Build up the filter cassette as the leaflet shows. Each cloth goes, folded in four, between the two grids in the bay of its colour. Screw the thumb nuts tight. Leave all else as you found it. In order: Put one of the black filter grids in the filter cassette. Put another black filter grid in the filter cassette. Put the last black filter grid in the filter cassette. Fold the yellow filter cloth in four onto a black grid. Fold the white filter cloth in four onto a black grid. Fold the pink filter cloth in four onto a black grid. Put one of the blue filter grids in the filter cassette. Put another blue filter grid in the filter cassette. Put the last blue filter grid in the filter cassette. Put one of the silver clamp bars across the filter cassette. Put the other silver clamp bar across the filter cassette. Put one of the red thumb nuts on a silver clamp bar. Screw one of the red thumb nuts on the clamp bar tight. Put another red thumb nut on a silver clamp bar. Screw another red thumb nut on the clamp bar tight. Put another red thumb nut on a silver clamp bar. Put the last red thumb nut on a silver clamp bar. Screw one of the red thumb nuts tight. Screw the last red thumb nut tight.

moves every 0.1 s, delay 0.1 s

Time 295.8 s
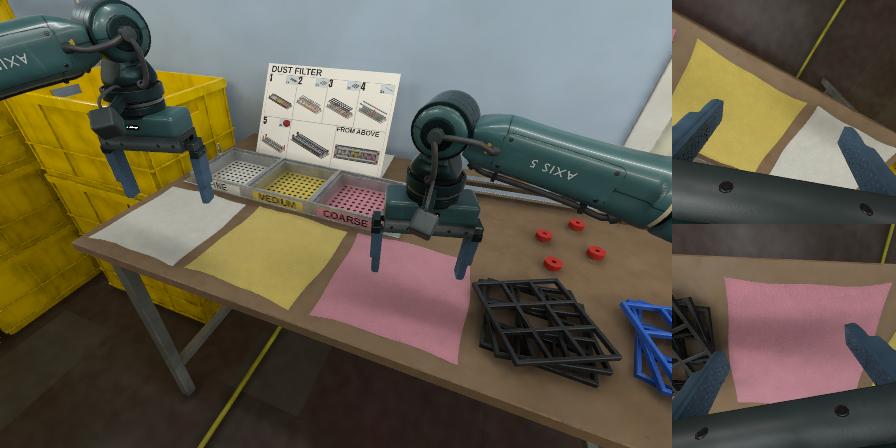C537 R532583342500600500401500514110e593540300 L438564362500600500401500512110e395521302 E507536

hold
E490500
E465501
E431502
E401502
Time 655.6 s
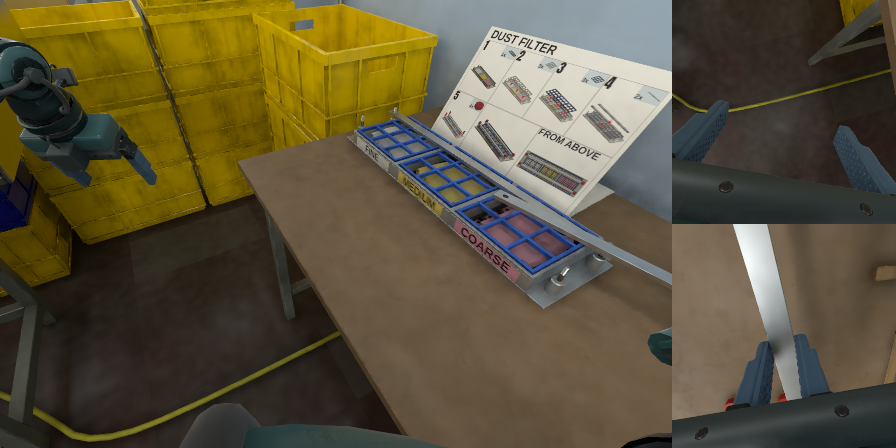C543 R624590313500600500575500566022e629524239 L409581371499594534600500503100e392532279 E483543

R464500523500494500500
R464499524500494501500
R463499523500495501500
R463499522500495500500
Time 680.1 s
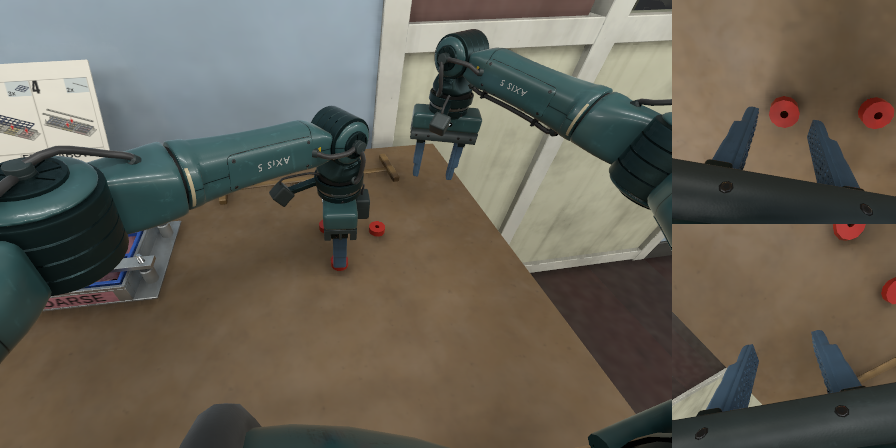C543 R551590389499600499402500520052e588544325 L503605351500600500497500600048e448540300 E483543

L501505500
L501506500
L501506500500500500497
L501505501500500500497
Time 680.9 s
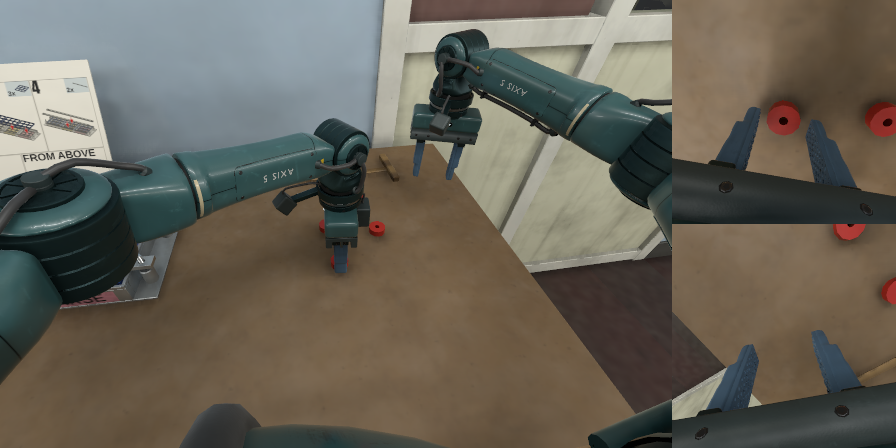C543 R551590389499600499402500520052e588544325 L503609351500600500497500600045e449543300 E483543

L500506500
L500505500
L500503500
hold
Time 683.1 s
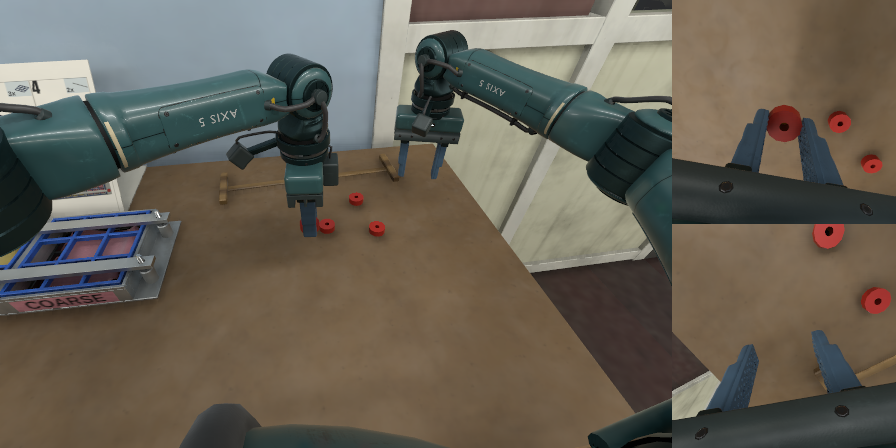C543 R543591391500600500401500516052e582544328 L487588352500600500494500600030e432530299 E483543

R488502501500497500500 L460493500500488500500
R488502502500498500500 L458494499500487500500
R488502502500498500500 L457495499499487500500
R489502502500497500500 L455496499499487500500
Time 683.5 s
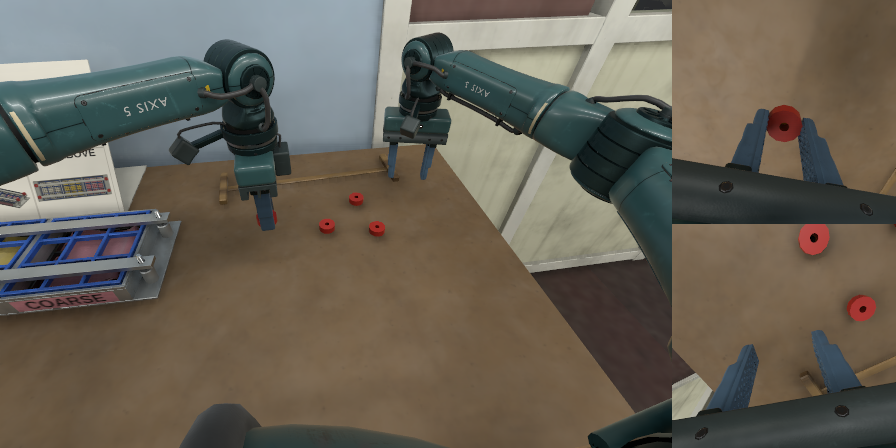C543 R537592391500600500401500512052e578544329 L470585352500600500477500597030e418529295 E483543

R488503502 L454496499500487501500
R489503502500498500500 L453497499500487501500
R489503501500497500497 L452497499500487500500
R489503501500497500500 L453498499500487500500
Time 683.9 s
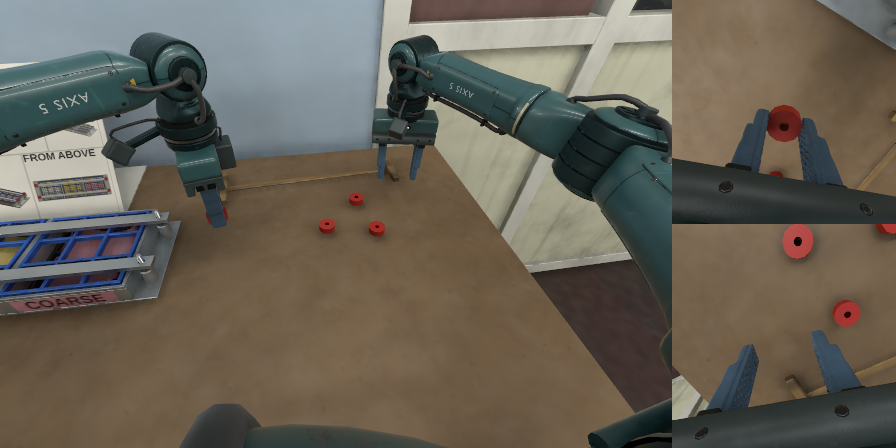C543 R533593392500600500400500508052e573544331 L450584351500600500459500591030e405528289 E483543

R488503501500498500500 L454498499500487500500
R488503502500498500500 L454499499500486500500
R489503502500497500500 L454500499500487500500
R489504502 L455500498499487501500
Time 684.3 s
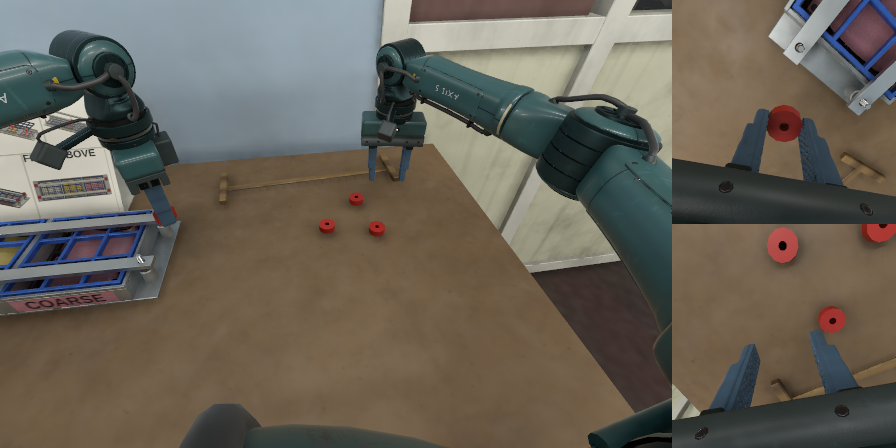C543 R528594393500600500400500505049e569545332 L431583351501600500442500581030e396528282 E483543

R489504501501498500500 L456500498499487501500
R489504501 L456500499500487500500
R489504501500498500500 L456500499501488500500
R489505502 L456500498500488500500
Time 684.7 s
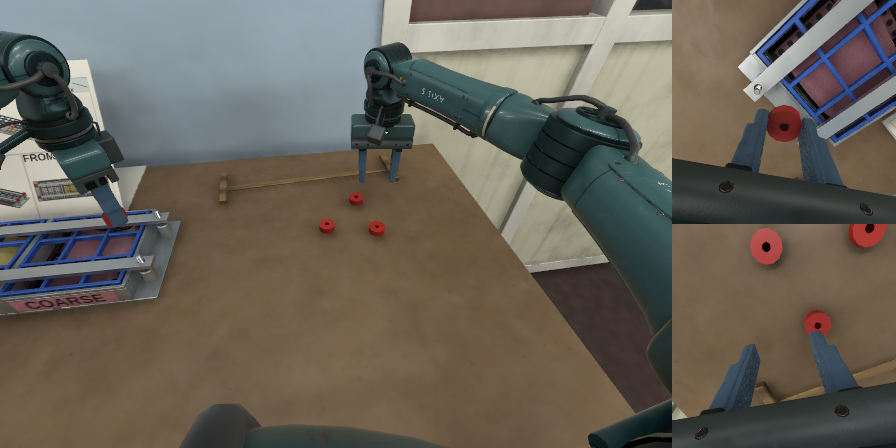C543 R523596394500600500400500502049e565545332 L412583350500600500428500569030e390529277 E483543

R489506502 L456500498500487500500
R490506501500499500500 L456501498500487500500
R490506501500498500500 L456501498500488501500
R490505501 L457501498500488501500
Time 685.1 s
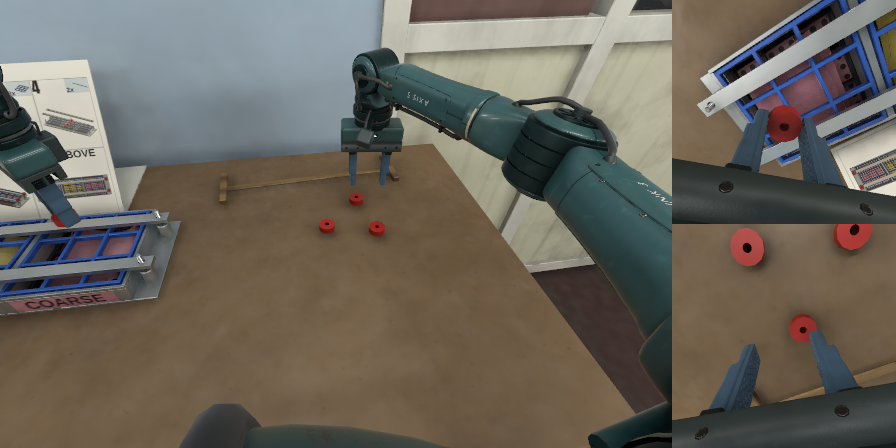C543 R519598394501600500400501500049e560546333 L393583349500600500416500555030e387530274 E483543

R490505502500499501500 L458500498500488500500
R491505501500499501500 L463500498500490500500
R493504501500499500500 L471500499500492500500
R496503501 L481500499500494501500
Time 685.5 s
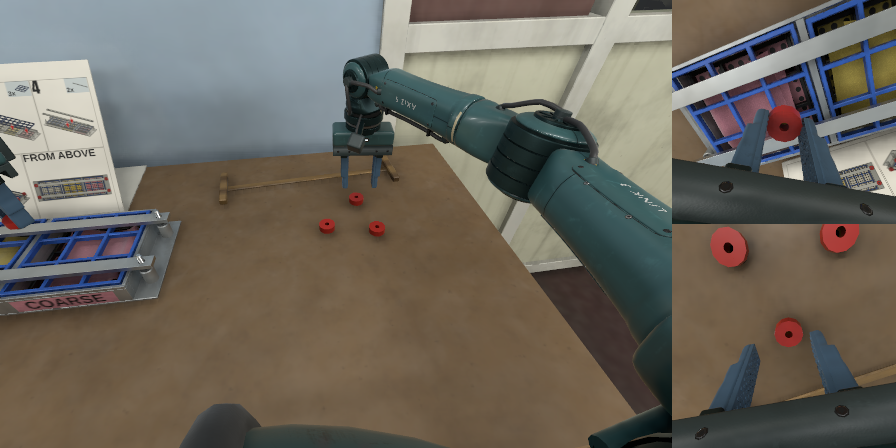C543 R515600395500600500400500498049e557547333 L378583348501600500409501542030e387531274 E483543

R497501501 L489500499500496501500
L495500500
R500500500
hold
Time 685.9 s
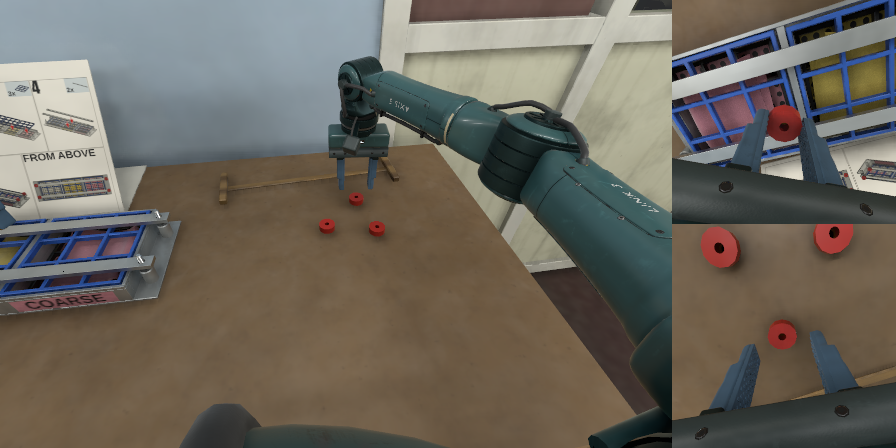C543 R514601395500600500400500498049e555547333 L372583348500600500407500536030e387531275 E483543

L500500500
hold
R500501500500499500500
R501503500500499500497
R501504501500499500500
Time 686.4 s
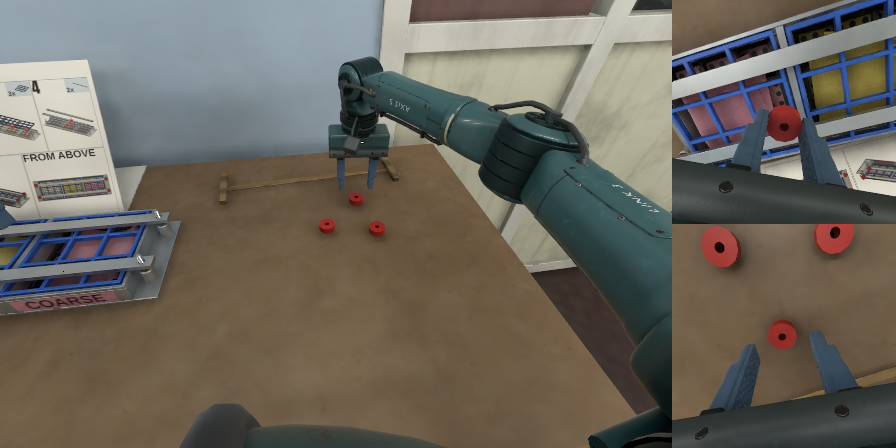C543 R514601395500600500400500497048e555547333 L372583348500600500407500536030e387531275 E483543

R502505501500499500500
R501506501500498500500
R501506500
R500506500500499500500
